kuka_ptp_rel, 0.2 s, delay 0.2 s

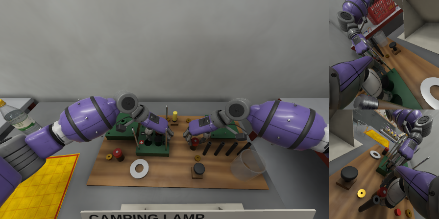R joints 82 53 -75 102 94 -53 -49, 448 -128 797, 0 0 -100, 8 100 0, 26, tips 15 24 124, 25 64 126, 7 66 125, -10 43 56. L joints 77 34 -63 96 82 -67 -45, 452 27 806, -1 2 -100, 7 100 2, 51, tips 15 -14 124, 24 -79 125, 6 -79 125, -10 -42 62. Torso joints 407. Base. Head 0 47. Camera 174 0 1287, 68 0 -73, 0 -100 0

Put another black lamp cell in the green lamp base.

R: GRIP(10.9)
R: SET_thumb({thumb_x 0.0, thumb_y 1.1, thumb_z -0.1})
L: PTP_REL {A1 0.20, A2 0.07, A3 0.11, A4 0.26, A5 0.10, A6 -0.23, A7 0.26}
L: GRIP(51.2)
L: SET_index({index_x -1.0, index_y 0.1, index_z 0.0})
L: SET_ring({ring_x 0.0, ring_y 0.8, ring_z 1.1})
